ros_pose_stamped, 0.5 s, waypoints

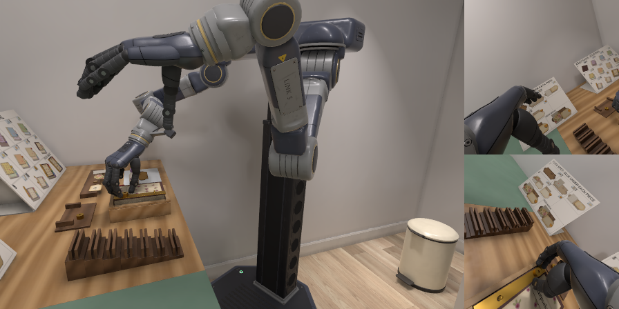R 501 -119 82, 7 1 -100, 98 16 7, 25, tips 15 27 125, 24 66 125, 7 67 125, -10 40 66, -21 39 59. L 599 177 338, 20 -45 -87, -73 52 -44, 96, tips 15 12 123, 21 -106 124, 4 -106 125, -13 -107 122, -28 -104 102. Base. Camera 781 568 371, -69 -67 -25, -70 71 2
right_pose: {position: {x: 0.5009, y: -0.1192, z: 0.0818}, orientation: {x: 0.646, y: 0.762, z: 0.026, w: 0.026}}
right_gripper: {position: 0.0246}
right_thumb: {thumb_x: 0.0150, thumb_y: 0.0269, thumb_z: 0.1246}
right_index: {index_x: 0.0238, index_y: 0.0662, index_z: 0.1252}
right_middle: {middle_x: 0.0067, middle_y: 0.0667, middle_z: 0.1250}
right_ring: {ring_x: -0.0100, ring_y: 0.0400, ring_z: 0.0660}
right_little: {little_x: -0.0214, little_y: 0.0391, little_z: 0.0591}
left_pose: {position: {x: 0.5990, y: 0.1772, z: 0.3383}, orientation: {x: 0.419, y: -0.871, z: 0.256, w: 0.007}}
left_gripper: {position: 0.0960}
left_thumb: {thumb_x: 0.0150, thumb_y: 0.0120, thumb_z: 0.1231}
left_index: {index_x: 0.0211, index_y: -0.1056, index_z: 0.1242}
left_middle: {middle_x: 0.0040, middle_y: -0.1062, middle_z: 0.1253}
left_ring: {ring_x: -0.0126, ring_y: -0.1069, ring_z: 0.1215}
left_little: {little_x: -0.0281, little_y: -0.1044, little_z: 0.1022}
base: {forward: 0.0000, left: 0.0000, turn_left: 0.000}

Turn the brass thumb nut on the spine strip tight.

right_pose: {position: {x: 0.5010, y: -0.1197, z: 0.0826}, orientation: {x: 0.377, y: 0.925, z: 0.034, w: 0.014}}
right_gripper: {position: 0.0241}
right_thumb: {thumb_x: 0.0149, thumb_y: 0.0271, thumb_z: 0.1247}
right_index: {index_x: 0.0237, index_y: 0.0665, index_z: 0.1253}
right_middle: {middle_x: 0.0070, middle_y: 0.0671, middle_z: 0.1249}
right_ring: {ring_x: -0.0101, ring_y: 0.0400, ring_z: 0.0658}
right_little: {little_x: -0.0214, little_y: 0.0386, little_z: 0.0594}
left_pose: {position: {x: 0.5990, y: 0.1773, z: 0.3379}, orientation: {x: 0.420, y: -0.871, z: 0.256, w: 0.007}}
base: {forward: -0.0002, left: 0.0001, turn_left: 0.000}
